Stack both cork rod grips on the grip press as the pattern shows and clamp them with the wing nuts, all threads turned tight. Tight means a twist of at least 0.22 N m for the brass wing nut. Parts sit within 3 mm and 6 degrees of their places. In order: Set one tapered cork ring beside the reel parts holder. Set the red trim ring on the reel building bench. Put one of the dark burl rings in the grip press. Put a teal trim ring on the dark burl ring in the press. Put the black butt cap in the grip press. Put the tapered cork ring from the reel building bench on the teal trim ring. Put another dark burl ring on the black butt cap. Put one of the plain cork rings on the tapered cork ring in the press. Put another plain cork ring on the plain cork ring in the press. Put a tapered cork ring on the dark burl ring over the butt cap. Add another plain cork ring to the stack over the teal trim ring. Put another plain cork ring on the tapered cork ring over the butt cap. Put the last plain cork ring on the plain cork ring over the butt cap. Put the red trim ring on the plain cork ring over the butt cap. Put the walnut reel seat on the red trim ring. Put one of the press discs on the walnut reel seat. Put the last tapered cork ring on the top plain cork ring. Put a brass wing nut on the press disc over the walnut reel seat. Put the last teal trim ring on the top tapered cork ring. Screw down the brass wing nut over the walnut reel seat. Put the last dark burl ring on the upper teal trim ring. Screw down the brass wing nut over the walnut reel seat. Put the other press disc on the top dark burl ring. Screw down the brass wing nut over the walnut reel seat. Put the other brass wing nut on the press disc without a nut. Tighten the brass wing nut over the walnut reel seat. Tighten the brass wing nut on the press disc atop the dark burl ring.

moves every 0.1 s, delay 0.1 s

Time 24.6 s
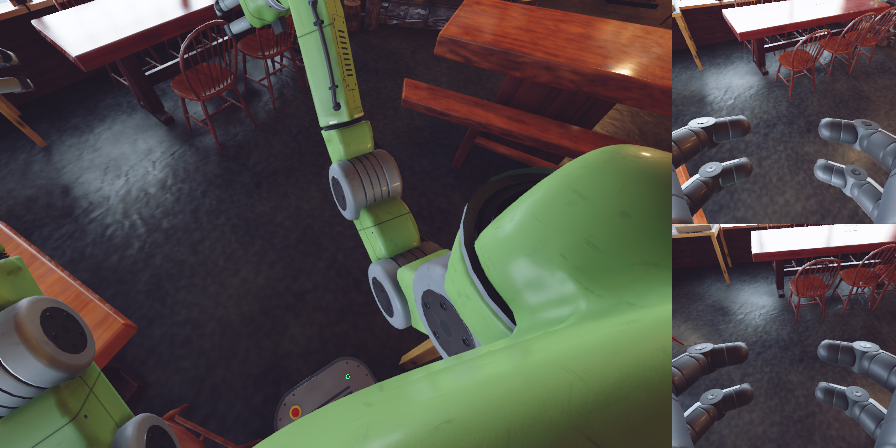C558 R456563413443550566576500565048t518468630i518532631m482532631r482468631e513587320 L363563357470550581594500535048t518532630i518468631m482468631r482532631e422577253

B557497457
B558497456
B558497456
B558498455
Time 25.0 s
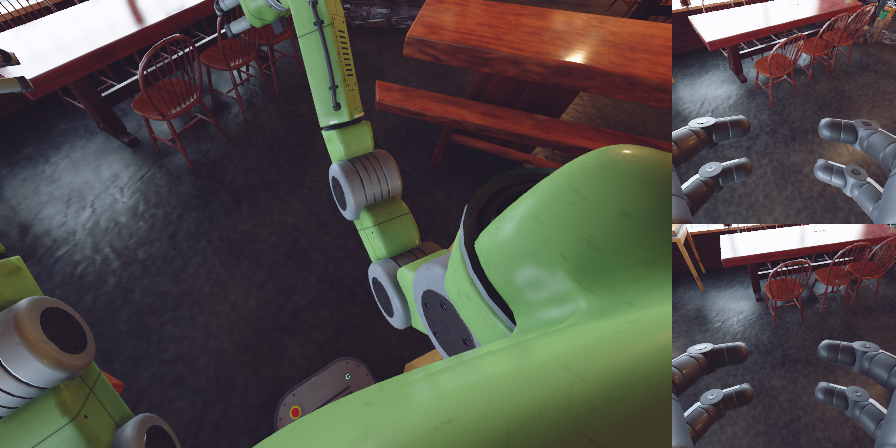C558 R456563413443550566576500565048t518468630i518532631m482532631r482468631e513587320 L363563357470550581594500535048t518532630i518468631m482468631r482532631e422577253

B559498455
B559498455
B559497455
B559497455
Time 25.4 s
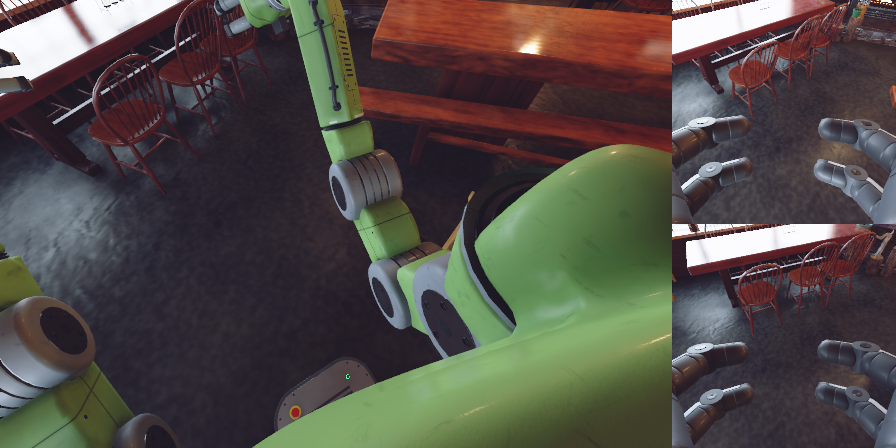C558 R456563413443550566576500565048t518468630i518532631m482532631r482468631e513587320 L363563357470550581594500535048t518532630i518468631m482468631r482532631e422577253

B559497455
B558498456
B558498456
B559498456
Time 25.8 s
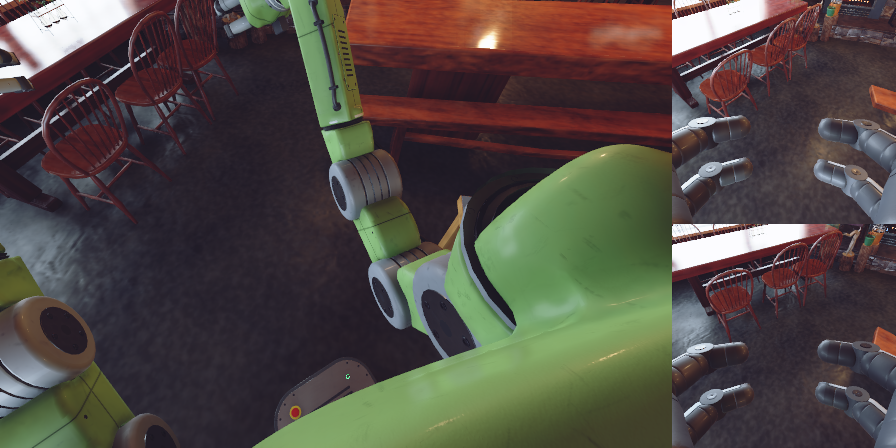C558 R456563413443550565576500565048t518468630i518532631m482532631r482468631e513587320 L363563357470550581594500535048t518532630i518468631m482468631r482532631e422577252

B558497456
B557497457
B556498458
B555498458
